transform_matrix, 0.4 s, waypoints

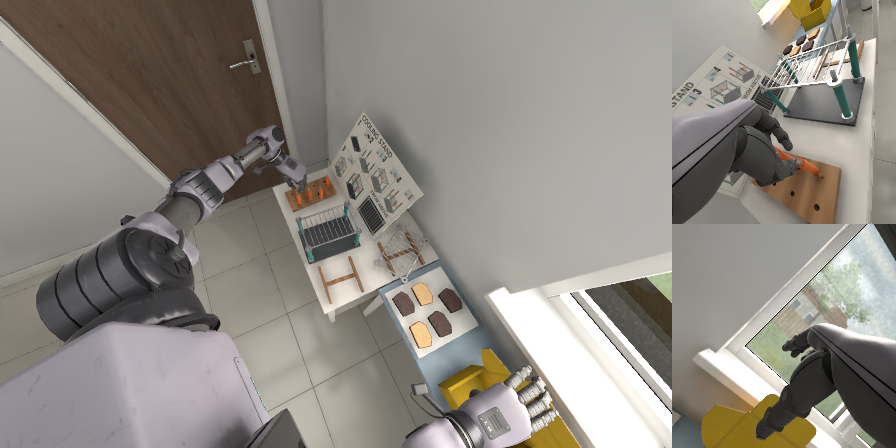R 427 -211 1128, 62 -24 -74, 75 -7 65, 96, tips 15 -12 123, 26 105 124, 5 106 125, -16 106 122, -40 102 103. L 376 581 913, 0 -1 -100, -58 81 -1, 4, tips 15 -32 123, 21 -59 124, 5 -44 74, -11 -40 65, -27 -37 59. Base. Head 55 65. Camera 195 50 1722, 24 35 -90, 82 -57 0
right matrix: 0.207 0.754 0.623 0.427 0.969 -0.068 -0.240 -0.211 -0.139 0.653 -0.744 1.128; gripper: 0.096; thumb: 0.015 -0.012 0.123; index: 0.026 0.105 0.124; middle: 0.005 0.106 0.125; ring: -0.016 0.106 0.122; little: -0.040 0.102 0.103
left matrix: -0.813 -0.582 0.001 0.376 -0.582 0.813 -0.007 0.581 0.003 -0.006 -1.000 0.913; gripper: 0.004; thumb: 0.015 -0.032 0.123; index: 0.021 -0.059 0.124; middle: 0.005 -0.044 0.074; ring: -0.011 -0.040 0.065; little: -0.027 -0.037 0.059
base: 0.000 0.000 0.000
head: 0.966 1.127

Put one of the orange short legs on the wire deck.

right matrix: 0.206 0.755 0.623 0.427 0.969 -0.068 -0.239 -0.211 -0.138 0.653 -0.745 1.128
left matrix: -0.823 -0.568 -0.001 0.376 -0.568 0.823 0.005 0.585 -0.002 0.005 -1.000 0.909; gripper: 0.007; thumb: 0.015 -0.031 0.125; index: 0.022 -0.063 0.126; middle: 0.005 -0.044 0.075; ring: -0.011 -0.040 0.067; little: -0.027 -0.038 0.059
head: 0.963 1.127
